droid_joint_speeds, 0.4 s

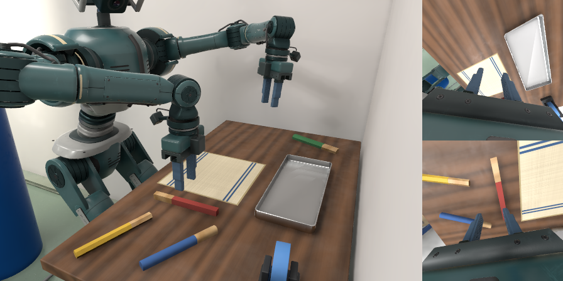R joints 105 51 -110 110 -84 79 -124, 433 -221 98, 0 0 -100, -2 100 0, 44. L joints 102 30 -90 78 -76 97 -81, 520 138 206, -5 -7 -100, 76 -65 1, 41. Torso joints 338. Base. Camera 757 -745 460, -41 82 -39, 90 44 0

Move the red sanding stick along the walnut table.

[-0.14, -0.13, -0.04, 0.05, -0.13, -0.13, 0.21, 0.63, -0.18, 0.35, -0.06, -0.09, -0.06, -0.27, 0.85, 0.64, 0.000, 0.000, 0.000, 0.000]
